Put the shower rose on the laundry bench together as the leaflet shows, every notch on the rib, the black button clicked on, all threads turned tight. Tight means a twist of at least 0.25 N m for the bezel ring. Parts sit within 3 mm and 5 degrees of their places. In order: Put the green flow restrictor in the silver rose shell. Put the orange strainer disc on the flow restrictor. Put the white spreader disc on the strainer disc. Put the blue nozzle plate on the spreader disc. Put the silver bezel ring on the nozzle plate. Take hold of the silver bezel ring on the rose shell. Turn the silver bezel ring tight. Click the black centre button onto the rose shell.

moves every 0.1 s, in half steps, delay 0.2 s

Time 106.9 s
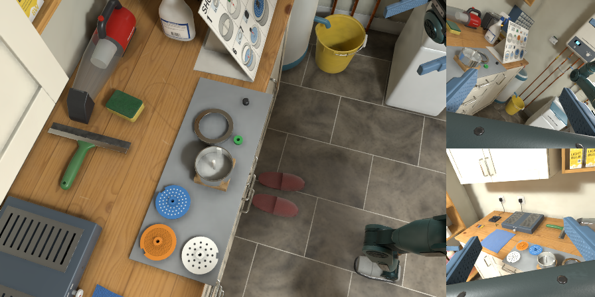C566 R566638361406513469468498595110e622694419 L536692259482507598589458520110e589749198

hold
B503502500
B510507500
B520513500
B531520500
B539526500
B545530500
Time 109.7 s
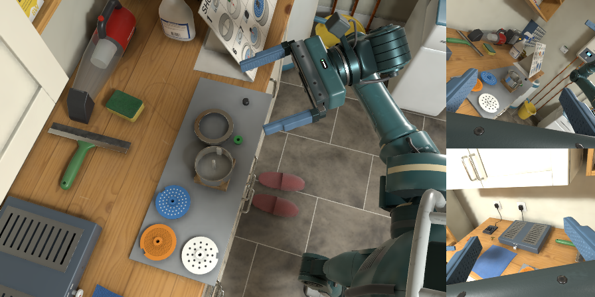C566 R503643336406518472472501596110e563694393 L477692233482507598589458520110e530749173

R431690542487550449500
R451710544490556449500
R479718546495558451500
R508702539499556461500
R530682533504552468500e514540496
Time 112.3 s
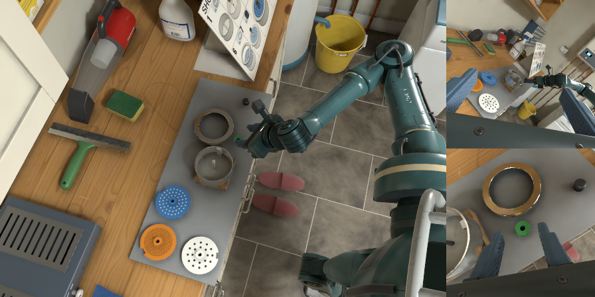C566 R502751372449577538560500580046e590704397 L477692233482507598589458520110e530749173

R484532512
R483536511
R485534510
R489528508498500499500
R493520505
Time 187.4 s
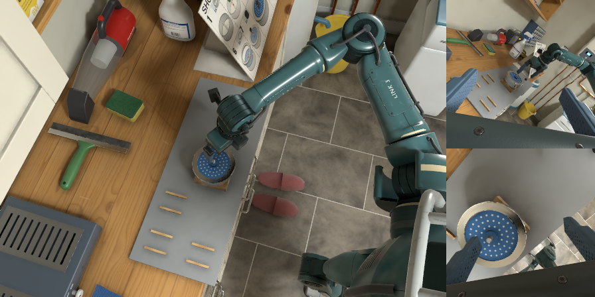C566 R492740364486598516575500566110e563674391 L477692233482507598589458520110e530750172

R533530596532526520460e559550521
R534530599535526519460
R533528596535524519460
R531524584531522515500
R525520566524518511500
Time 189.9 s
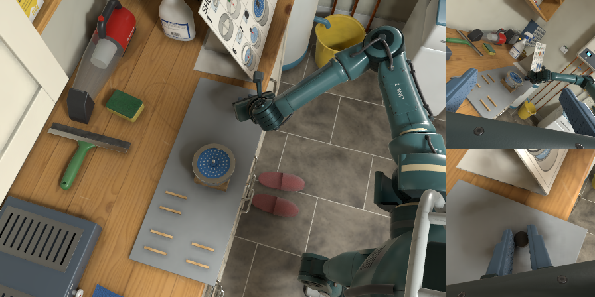C566 R504762408476572565593500536019e582692397 L477692233482507598589458520110e530750173

hold
R497488494500498500500
R494474483500496500500
R488462459500490500500
R480456436500482500500
R475458417500478500500
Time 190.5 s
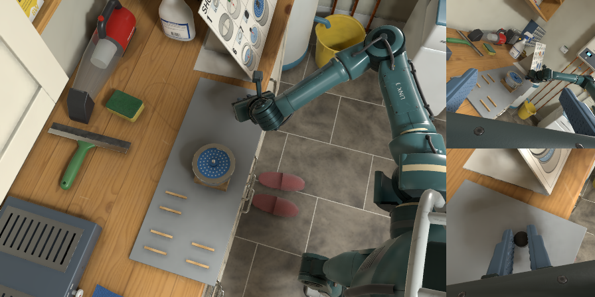C566 R503758405474572564593500538018e582692398 L477692233482507598589458520110e530750173

R473460409500476500500
R470458406500474500500e459480491
R471458404498474499500
R471460404498474499500
R471462404500474500500
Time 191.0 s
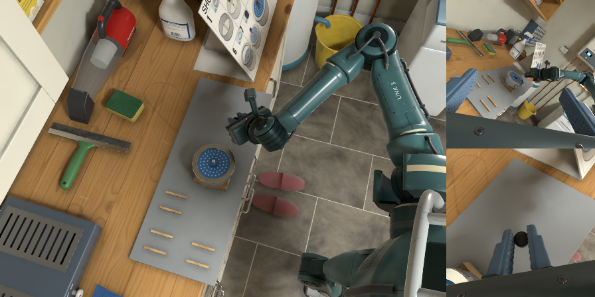C566 R496746382460572557582500557018e576689396 L477692233482507598589458520110e529750172

R471472404500474500500
R471484404500474500500
R475494417500476500500e445482476
R481498435500482500500
R492500466499490502500
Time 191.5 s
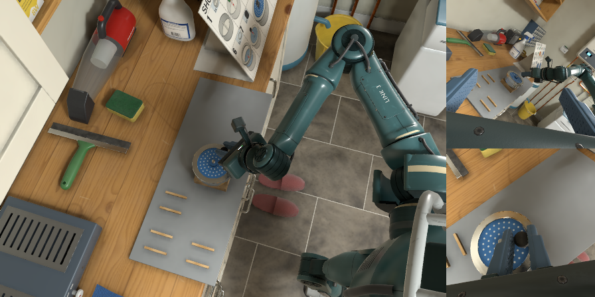C566 R488739355448572546566499575018e560684391 L477692233482507598588458520110e529750172

R497502489
hold
hold
R492500507
R486502513
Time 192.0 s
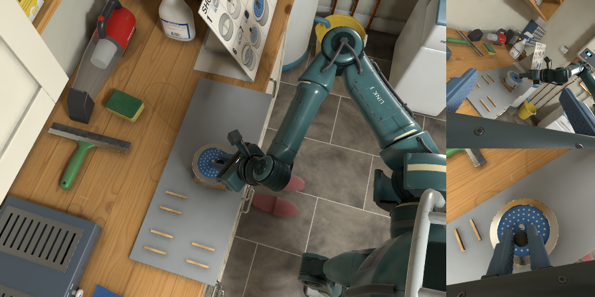C566 R486739348445572542561500580018e554682388 L477692233482507598588458520110e530750173

R483506514
R483506514
R487504511
R489504508
hold
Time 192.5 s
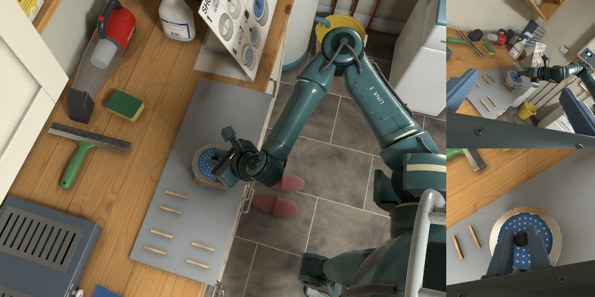C566 R482740352445572542561500579018e555683389 L477692233482507598588458520110e530750173

hold
R500500500
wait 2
R500502500
R500506500
R500506500
R500506500
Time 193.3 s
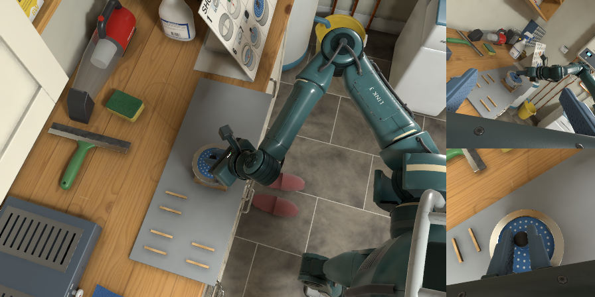C566 R481740352445572542561500579018e555683389 L477692233482507598589458520110e530750173

R500506500
R500506500
R500508500
R499508502
R500508500
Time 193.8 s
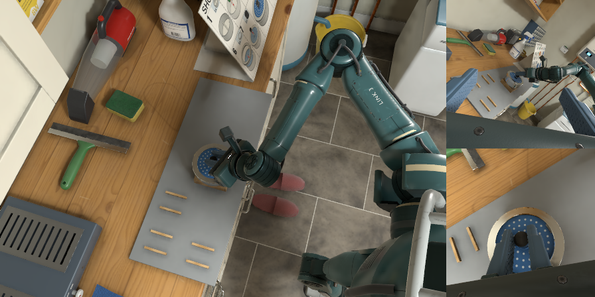C566 R481742352445572542561500579018e554684389 L477692233482507598589458520110e530749173

R500508500
R500512500
R500516500499500497500
R500518500
R497502501500500500500
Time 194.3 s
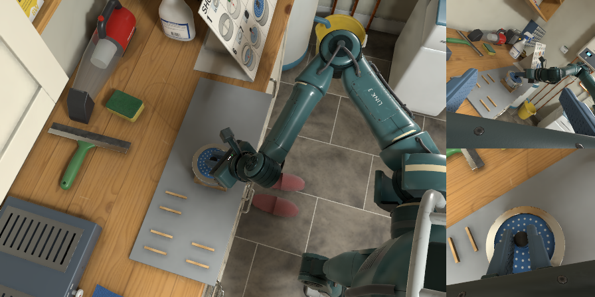C566 R482743352445572542561500579018e554684389 L477692233482507598589458520110e530749173

hold
hold
hold
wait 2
R497500501
R497498501
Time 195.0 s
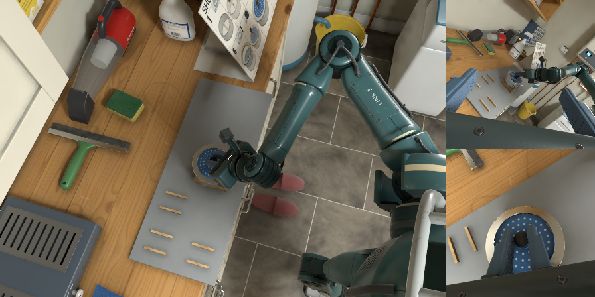C566 R482743352445572543561500579018e554684388 L477692233482507598589458520110e530750173

hold
R497496501
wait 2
R499496502500500500512
hold
R500496500501500503500
hold
R504494497500500500529
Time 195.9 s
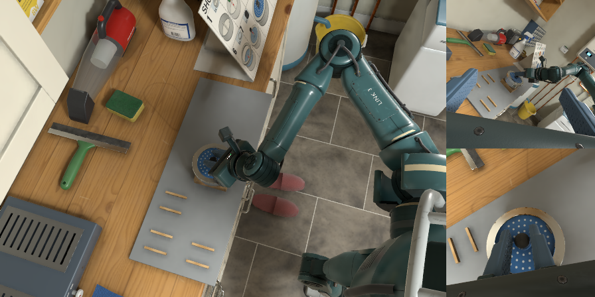C566 R481742353445572542561500579028e554684389 L477692233482507598589458520110e530749173

R509480491
R519466486500500500540
R529456477
R536448472
R540446469e502472497
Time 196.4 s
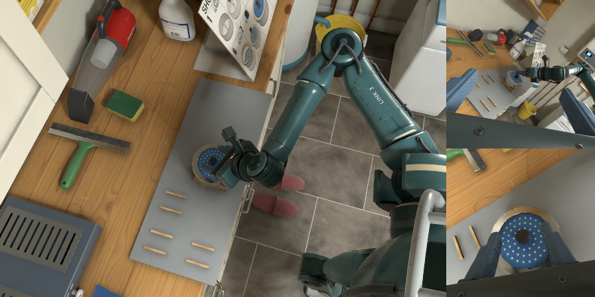C566 R484738351445572542561500579057e555683389 L477692233482507598589458520110e530749173

R536454472e498472492
R529464477e498476495
R519476486
hold
hold
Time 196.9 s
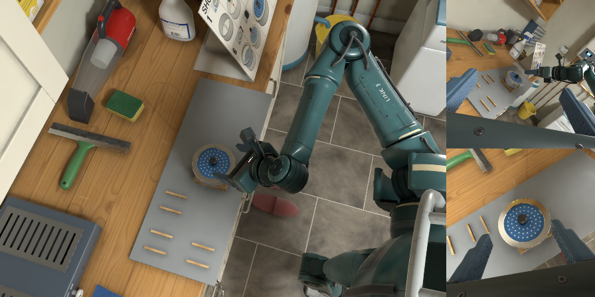C566 R493725343444572542561500580079e555676388 L477692233482507598589458520110e530750173

hold
hold
hold
hold
hold
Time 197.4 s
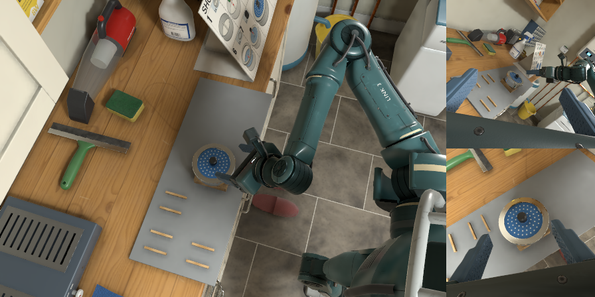C566 R494724342445572542561500579079e555676388 L477692233482507598589458520110e530750173

hold
hold
hold
hold
hold
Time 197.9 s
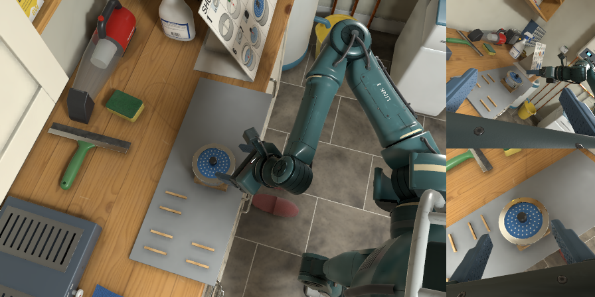C566 R494724343445572542561500579079e555676388 L477692233482507598589458520110e530750173

done
